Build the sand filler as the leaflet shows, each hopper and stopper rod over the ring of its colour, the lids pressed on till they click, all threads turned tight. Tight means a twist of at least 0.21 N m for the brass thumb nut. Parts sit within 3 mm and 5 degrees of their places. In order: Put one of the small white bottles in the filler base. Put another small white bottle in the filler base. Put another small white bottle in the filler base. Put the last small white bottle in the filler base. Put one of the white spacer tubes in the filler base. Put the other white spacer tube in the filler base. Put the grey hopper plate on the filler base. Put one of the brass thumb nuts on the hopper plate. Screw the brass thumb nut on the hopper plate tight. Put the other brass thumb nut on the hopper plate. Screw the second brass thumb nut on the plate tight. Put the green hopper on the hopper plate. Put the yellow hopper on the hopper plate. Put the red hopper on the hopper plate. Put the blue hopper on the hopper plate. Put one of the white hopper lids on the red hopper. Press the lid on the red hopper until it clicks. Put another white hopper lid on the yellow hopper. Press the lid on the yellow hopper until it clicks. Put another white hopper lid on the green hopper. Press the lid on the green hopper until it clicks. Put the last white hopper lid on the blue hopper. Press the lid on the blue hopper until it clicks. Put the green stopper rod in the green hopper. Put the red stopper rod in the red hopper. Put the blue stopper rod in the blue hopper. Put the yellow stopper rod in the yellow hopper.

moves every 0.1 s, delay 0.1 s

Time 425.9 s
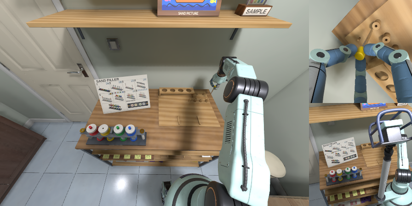C551 R625642412521595523407527473013t500485646i512507646m488507647e581568317 E500550

hold
hold
R490499496
R477497490
R462494483
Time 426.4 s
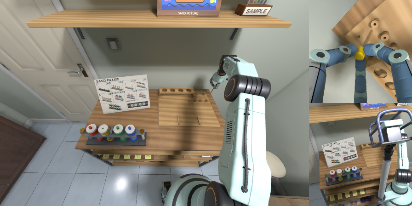C551 R622641410521595523407527473013t500485646i512507646m488507647e580565316 E500550

R452494478
R445493475
R441492474
R441492474
R442493474
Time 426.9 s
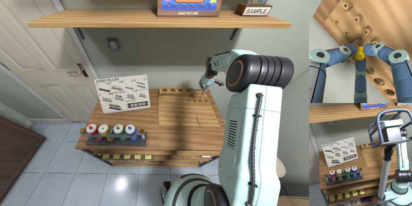C551 R594636399521595524408527473013t500485646i512507646m488507647e566542307 E500550

R440493473
R442493473499500501500
R442492474
R441492474m505496497
R440492474
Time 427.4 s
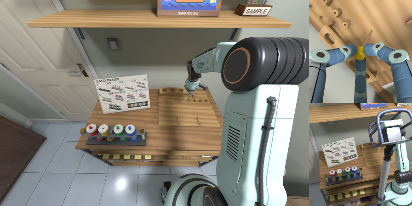C551 R562632384521595523407527473013t500485646i512507646m488507647e552529295 E500550

R441493474
R441493474499500501500
R441493474
R442492474
R441492474499500501500
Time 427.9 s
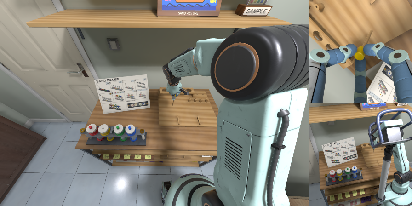C551 R529628370520595523407526473013t500485646i512507646m488507647e539522285 E500550

R441492474
R440493474
R441493475
R441493475
R440492474499500501500
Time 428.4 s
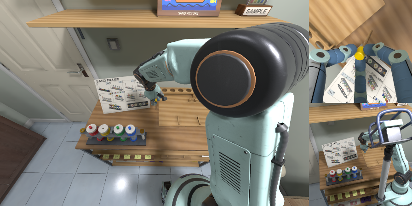C551 R497624356520595523407526473013t500485646i512507646m488507647e528521279 E500550

R441492474
R441492475
R442493475
R441492474499499501500
R441492474
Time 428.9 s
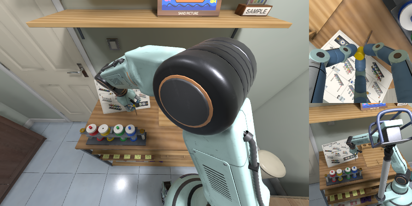C551 R462619340520596522407525473013t500485646i512507646m488507647e511525275 E500550

R441493474
R440493474
R442492474
R444493475
R451494479500500501500
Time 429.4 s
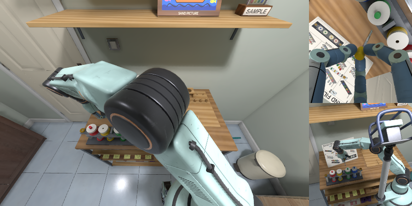C551 R433615327519596522407525472013t500485646i512507646m488507647e497534272 E500550

R461497483
R476504490
R489511496
R496509499
hold
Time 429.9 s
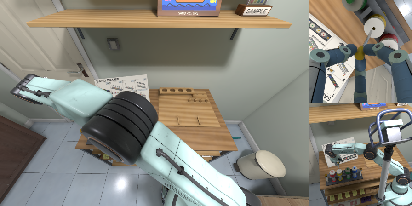C551 R418617321519596522407525473013t500485646i512507646m488507647e485544271 E500550

hold
hold
R500504500
R499508500
R499509500i495498498m506496497
R499508500
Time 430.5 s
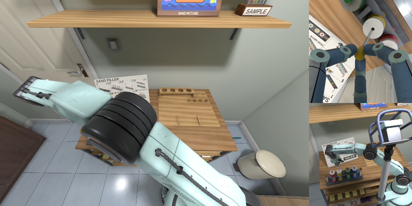C551 R417619321519596522407524472013t500485646i512507646m488507647e484545271 E500550

R499505500
hold
hold
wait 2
R500501499
R500504499
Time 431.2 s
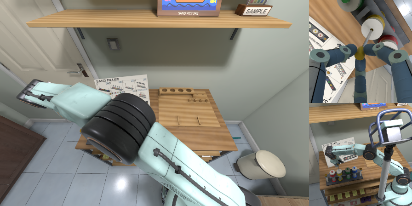C551 R417621321519596522407524472013t500485646i512507647m488507647e484546271 E500550

R500505500
R500506500
R501507500
hold
R500501500
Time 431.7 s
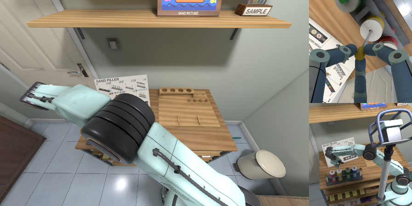C551 R417624320519596522407524472013t500485646i512507647m488507647e483546271 E500550

hold
hold
R500511501499500500500i495497498m507497497
R500522501
R500528502498500500500
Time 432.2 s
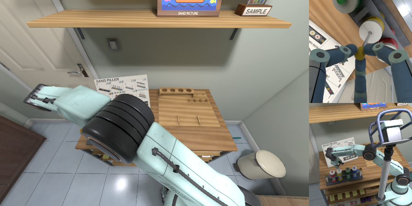C551 R417629321519596521407524472013t500485646i513507647m488507647e482548272 E500550

R500530502
R500528501499500501500
R500525501
R499520501
R499517500
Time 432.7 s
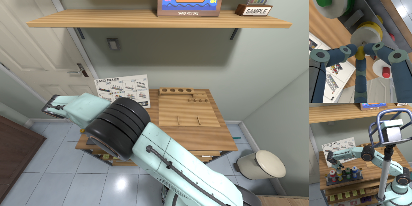C551 R417643321518597519407523472013t500485646i513507647m488507647e480553274 E500550

R500509500
R500503500
Ri494498497m505496496
hold
Rt500502499i495498498m504497497
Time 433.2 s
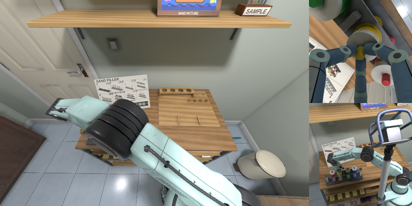C551 R417646321518597519407523472013t500485646i513507647m488507646e480554274 E500550

Rt500501500i499499500m502499500
Rt500499500i502501500m500501500
Rt500497500i503502500m498502500
Rt500495500i505503500m496503500
Rt500494500i505503500m494503500
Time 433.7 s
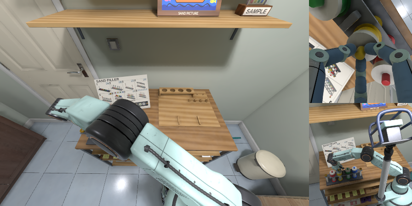C551 R417646321518597519407523472017t500483646i514508647m487508646e480554274 E500550

Rt500497500i503502500m496502500
hold
hold
hold
R500489500
R500477500
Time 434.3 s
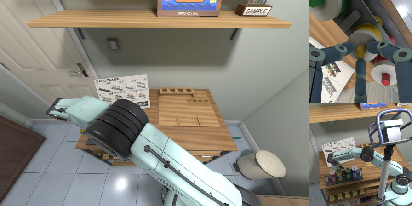C551 R417645321518597519407523472026t500479646i518510647m482511647e480554274 E500550

R501469500
R504465501t500494500i505503500m494503500
R513468506501503501500t500482500i516509500m484509500
R524476512503505503500t500479500i519511500m481510500
R539485519506508506500t500484500
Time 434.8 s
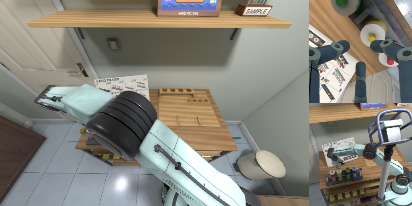C551 R421629323517597520406522475045t500468647i526515647m474516647e484546273 E500550

R551491525508510508500
R558494528508511509500
R560494529508512509500
R557494528508512508500
R550495525507510507500
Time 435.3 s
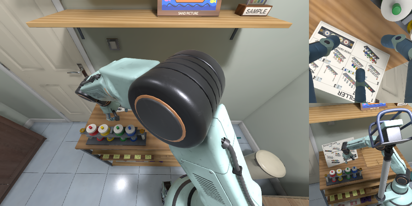C551 R449624337506595531400508496070t500457646i538521647m463521647e506527272 E500550

R538496519506508506500
R525498512504505504500
R512499506502503501500
hold
hold
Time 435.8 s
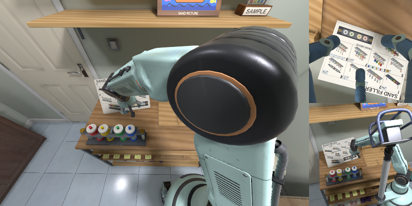C551 R464622345502592538400500507070t500457646i538521647m463521647e519520271 E500550

hold
hold
hold
hold
hold
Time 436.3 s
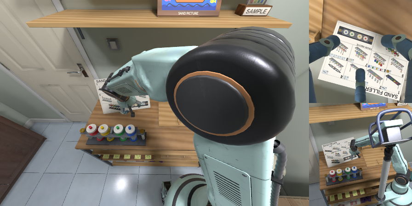C551 R464623345503592538400500507070t500457646i538521647m463521647e518520271 E500550

hold
hold
hold
hold
hold
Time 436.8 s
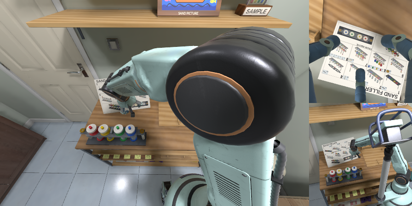C551 R464623345503592538400500507070t500457646i538521647m463521647e518520271 E500550

done
